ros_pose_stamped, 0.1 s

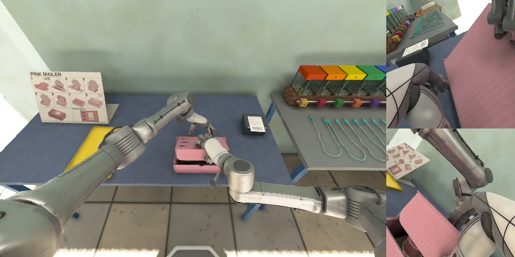R 530 -39 139, 45 25 -85, 75 42 52, 54, tips 13 16 134, 25 86 136, 6 86 135, -11 86 131. L 673 -40 55, -21 -1 -98, -7 100 0, 104, tips 9 11 133, 24 -108 136, 6 -112 135, -12 -113 131. Base. Head 0 48. Camera 135 -2 729, 67 0 -74, 0 -100 0
right_pose: {position: {x: 0.5300, y: -0.0391, z: 0.1392}, orientation: {x: 0.488, y: 0.830, z: 0.232, w: 0.137}}
right_gripper: {position: 0.0539}
right_thumb: {thumb_x: 0.0129, thumb_y: 0.0159, thumb_z: 0.1335}
right_index: {index_x: 0.0249, index_y: 0.0863, index_z: 0.1356}
right_middle: {middle_x: 0.0062, middle_y: 0.0856, middle_z: 0.1350}
right_ring: {ring_x: -0.0111, ring_y: 0.0863, ring_z: 0.1311}
left_pose: {position: {x: 0.6731, y: -0.0404, z: 0.0548}, orientation: {x: 0.036, y: -0.994, z: 0.004, w: 0.105}}
left_gripper: {position: 0.1037}
left_thumb: {thumb_x: 0.0087, thumb_y: 0.0106, thumb_z: 0.1327}
left_index: {index_x: 0.0242, index_y: -0.1085, index_z: 0.1360}
left_middle: {middle_x: 0.0062, middle_y: -0.1125, middle_z: 0.1352}
left_ring: {ring_x: -0.0116, ring_y: -0.1128, ring_z: 0.1312}
base: {forward: 0.0000, left: 0.0000, turn_left: 0.000}
head: {pan: 0.000, tilt: 0.837}

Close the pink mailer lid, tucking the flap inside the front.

right_pose: {position: {x: 0.5225, y: -0.0398, z: 0.1248}, orientation: {x: 0.485, y: 0.825, z: 0.248, w: 0.146}}
right_gripper: {position: 0.0522}
right_thumb: {thumb_x: 0.0129, thumb_y: 0.0170, thumb_z: 0.1335}
right_index: {index_x: 0.0249, index_y: 0.0850, index_z: 0.1358}
right_middle: {middle_x: 0.0061, middle_y: 0.0854, middle_z: 0.1346}
right_ring: {ring_x: -0.0111, ring_y: 0.0864, ring_z: 0.1311}
left_gripper: {position: 0.1032}
left_thumb: {thumb_x: 0.0084, thumb_y: 0.0106, thumb_z: 0.1327}
left_index: {index_x: 0.0251, index_y: -0.1144, index_z: 0.1341}
left_middle: {middle_x: 0.0062, middle_y: -0.1126, middle_z: 0.1352}
left_ring: {ring_x: -0.0115, ring_y: -0.1129, ring_z: 0.1312}
head: {pan: 0.003, tilt: 0.836}
